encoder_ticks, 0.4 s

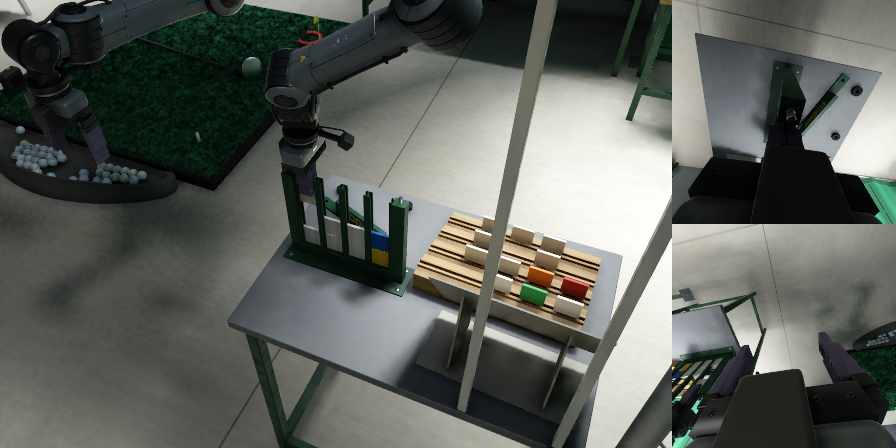R joints 16 5 18 84 -1 -100 -19, 501 -405 357, 0 0 -100, 0 -100 0, 94. L joints 53 -3 -115 70 -57 -27 73, 294 -50 206, 0 0 -100, -100 0 0, 5. Torso joints 786. Base. Camera 1054 428 1022, -61 -34 -72, -43 90 -6
2227,2108,2257,2999,2041,909,1837,94,2653,2011,744,2845,1403,1736,2882,5,786,0,0,2048

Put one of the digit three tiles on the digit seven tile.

2227,2108,2258,3000,2041,908,1837,94,2632,1997,725,2793,1442,1747,2851,32,786,0,0,2048
